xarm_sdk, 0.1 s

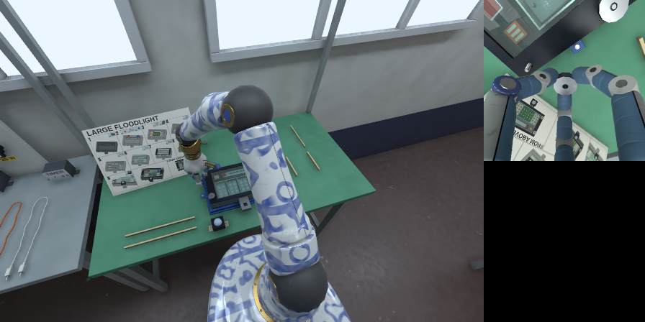R 531 154 907, 1 0 -100, -40 92 0, 20, tips 0 -16 147, 16 9 146, -17 10 147. Base. Camera 14 129 1605, 61 -19 -77, -29 -96 0
arm.set_servo_cartesian([531.2, 153.5, 907.1, -179.8, 0.7, -156.6])
arm.set_gripper_position(122)
arm.move_thumb(0.0, -16.3, 146.7)
arm.move_index(16.3, 9.1, 146.2)
arm.move_middle(-17.0, 10.2, 146.5)
base.move(0.0, 0.0, 0.0)

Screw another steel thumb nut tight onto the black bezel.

arm.set_servo_cartesian([513.0, 94.3, 911.8, -179.9, 0.0, -141.6])
arm.set_gripper_position(34)
arm.move_thumb(0.0, -8.0, 142.7)
arm.move_index(6.3, 3.3, 141.3)
arm.move_middle(-5.0, 2.2, 140.6)
base.move(0.1, 0.0, 0.0)
